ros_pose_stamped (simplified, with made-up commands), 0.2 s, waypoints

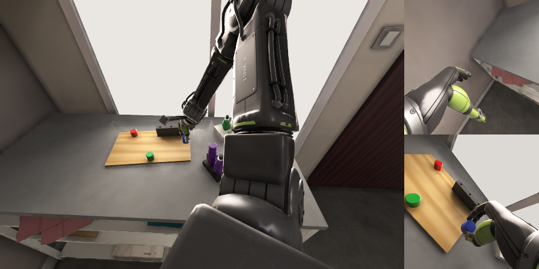R 370 -514 89, -1 1 -100, 75 -66 -1, 25, tips 16 27 124, 24 67 125, 6 67 126, -10 41 56, -22 41 51. L 580 111 231, 0 0 -100, -100 0 0, 96, tips 15 12 123, 21 -106 124, 4 -106 125, -13 -107 122, -28 -104 102. Base. Head -63 41. Camera 61 -76 570, 35 -67 -66, -89 -46 0
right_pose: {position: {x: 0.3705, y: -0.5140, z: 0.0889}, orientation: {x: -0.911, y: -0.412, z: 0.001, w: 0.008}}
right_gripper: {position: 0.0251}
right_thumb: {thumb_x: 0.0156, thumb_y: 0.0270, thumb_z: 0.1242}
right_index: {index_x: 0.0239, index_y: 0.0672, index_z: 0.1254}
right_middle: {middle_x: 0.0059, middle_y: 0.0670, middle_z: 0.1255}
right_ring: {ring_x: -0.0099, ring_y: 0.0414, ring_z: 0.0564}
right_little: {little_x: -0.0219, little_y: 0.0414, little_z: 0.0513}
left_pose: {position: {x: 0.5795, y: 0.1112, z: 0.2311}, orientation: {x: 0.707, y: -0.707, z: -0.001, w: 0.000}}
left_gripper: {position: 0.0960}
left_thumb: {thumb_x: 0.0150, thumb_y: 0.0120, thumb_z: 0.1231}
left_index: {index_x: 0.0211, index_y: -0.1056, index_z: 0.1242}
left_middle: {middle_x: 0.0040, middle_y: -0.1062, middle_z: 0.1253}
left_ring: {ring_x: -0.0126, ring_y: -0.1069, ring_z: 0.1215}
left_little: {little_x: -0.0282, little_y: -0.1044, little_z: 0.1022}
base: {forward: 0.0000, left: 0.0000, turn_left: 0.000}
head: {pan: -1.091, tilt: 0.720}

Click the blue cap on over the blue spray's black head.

right_pose: {position: {x: 0.3385, y: -0.5613, z: 0.1060}, orientation: {x: -0.929, y: -0.369, z: 0.004, w: 0.008}}
right_gripper: {position: 0.0103}
right_thumb: {thumb_x: 0.0166, thumb_y: 0.0480, thumb_z: 0.1182}
right_index: {index_x: 0.0219, index_y: 0.0572, index_z: 0.1224}
right_middle: {middle_x: 0.0058, middle_y: 0.0565, middle_z: 0.1216}
right_ring: {ring_x: -0.0099, ring_y: 0.0429, ring_z: 0.0559}
right_little: {little_x: -0.0213, little_y: 0.0409, little_z: 0.0517}
left_pose: {position: {x: 0.5794, y: 0.1109, z: 0.2316}, orientation: {x: 0.707, y: -0.707, z: -0.001, w: 0.000}}
base: {forward: -0.0001, left: 0.0000, turn_left: 0.000}
head: {pan: -1.090, tilt: 0.719}
